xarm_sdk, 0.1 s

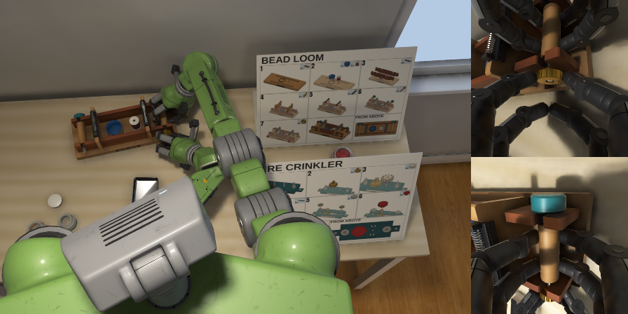R 622 78 47, -8 49 -87, 15 -85 -50, 15, tips 18 -16 145, 18 16 146, -18 15 145, -18 -16 145. L 546 72 38, 57 57 -59, 14 -78 -61, 25, tips 19 21 146, 18 -20 146, -18 -8 143, -18 7 143. Base. Camera -89 -91 1469, 37 -2 -93, -6 -100 0
right.set_servo_cartesian([621.9, 78.1, 47.1, -150.0, -0.2, 9.9])
right.set_gripper_position(103)
right.move_thumb(18.4, -15.6, 145.0)
right.move_index(18.4, 15.7, 145.5)
right.move_middle(-18.4, 15.4, 145.3)
right.move_ring(-18.4, -16.0, 145.3)
left.set_servo_cartesian([545.6, 72.1, 38.3, -134.0, -31.3, -18.3])
left.set_gripper_position(168)
left.move_thumb(19.1, 20.6, 146.4)
left.move_index(18.4, -20.4, 146.4)
left.move_middle(-18.4, -7.7, 142.6)
left.move_ring(-18.4, 7.3, 142.8)
base.move(0.0, 0.0, 0.0)

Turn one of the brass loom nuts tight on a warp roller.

right.set_servo_cartesian([620.0, 77.7, 42.3, -150.3, 0.1, 9.9])
right.set_gripper_position(3)
right.move_thumb(18.4, 5.5, 134.9)
right.move_index(18.4, -12.5, 131.1)
right.move_middle(-18.4, -12.4, 131.5)
right.move_ring(-18.4, 13.0, 130.4)
left.set_servo_cartesian([546.0, 72.0, 36.4, -148.7, -36.6, -10.0])
left.set_gripper_position(190)
left.move_thumb(19.1, 22.6, 145.4)
left.move_index(18.4, -22.4, 145.4)
left.move_middle(-18.4, -9.7, 142.6)
left.move_ring(-18.4, 10.3, 142.8)
